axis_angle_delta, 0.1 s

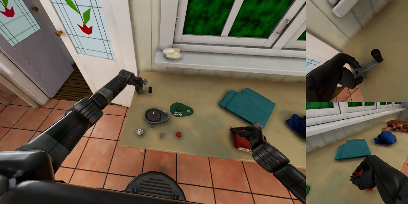R 396 -382 105, 56 32 -77, 50 -87 0, 5, tips 16 32 124, 16 59 125, 7 45 63, -10 42 56, -22 42 51. L 674 183 40, 0 0 -100, -99 17 0, 24, tips 15 -27 124, 24 -65 125, 7 -66 125, -10 -43 56, -22 -42 51. Base. Head 7 51. Camera 74 7 679, 61 8 -79, 12 -99 0

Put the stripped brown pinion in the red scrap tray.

right position: -1.3 -5.4 -0.7; rotation: -0.13 -0.02 -0.99 3.9; gripper: 0.0; thumb: 0.1 1.8 -0.6; index: 0.4 -1.8 -0.7; middle: 0.0 0.0 0.0; ring: 0.0 0.0 0.0; little: 0.1 -0.1 0.1
left position: 0.0 0.0 -0.1; rotation: -0.97 0.24 -0.01 0.1; gripper: 0.9; thumb: 0.3 -3.0 -1.1; index: -0.2 1.3 -0.4; middle: -0.1 1.5 -0.6; ring: 0.0 0.0 0.0; little: 0.1 0.0 0.1
base: 0.0 0.0 0.0
head: -0.1 0.0
